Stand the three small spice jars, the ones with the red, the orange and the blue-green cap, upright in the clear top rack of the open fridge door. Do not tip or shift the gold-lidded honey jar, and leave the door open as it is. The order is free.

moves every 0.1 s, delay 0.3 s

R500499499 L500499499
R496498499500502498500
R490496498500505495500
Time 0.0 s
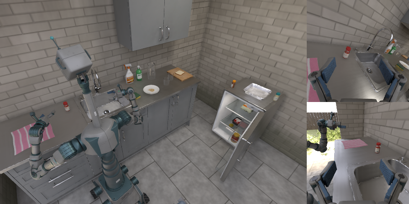C539 R393736568405507469469498595096e461805557 L289730500491508599593464511096e288797412

R483495498499509493500 L501498498
R477494498499512491500
R474494498499513489500
R472495499499513489500
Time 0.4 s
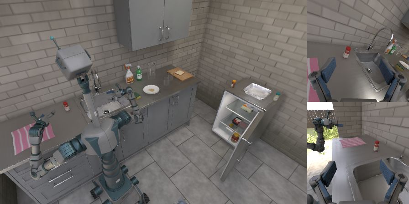C539 R388735568404513476476500597096e463801560 L289730500491508599593464511096e288797412

R469496499499513489500
R467498499499514489500
R465499499500514489500e486458527
R462501499500513489500e466464526
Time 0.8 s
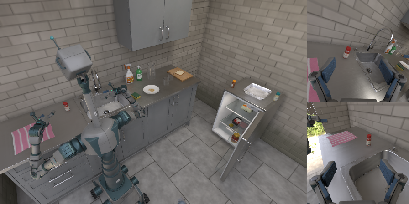C539 R375734567405530494495505600096e467786570 L289730500491508599593464511096e288797412

R457503500499513489500e449472523
R452505500499513490500
R451508500500512491500
R451510500500510492500
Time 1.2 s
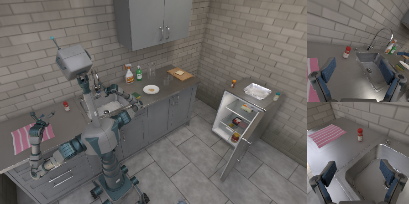C539 R358735568412546512516505599096e454770581 L289730500491508599593464511096e288797412

R452512500500509493500
R452514501500507494500
R453516502500506495500
R454518502500505497500
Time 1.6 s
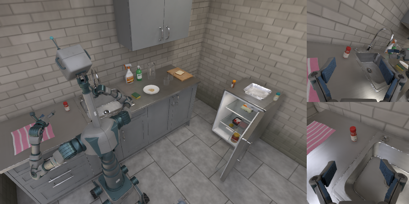C539 R336740569422557524532503595096e428764583 L288730500491508599593464511096e288797412

R454519502500504498500
R454520503500503498500
R454519503501503498500
R456519503501503498500
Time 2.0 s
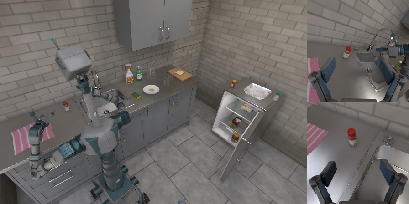C539 R315749571428563529539502592096e411764579 L288730500491508599593464511096e288797412

R463516502500502499500
R471512501500502500500
R483506501
R495501500500500500500
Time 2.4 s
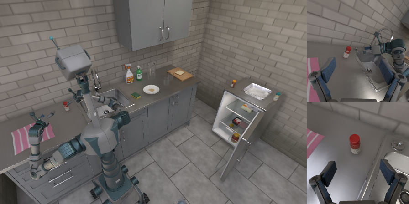C539 R295758572432566532543500590096e398764573 L288730500491508599593464511096e288797412

hold
hold
R501499500
hold
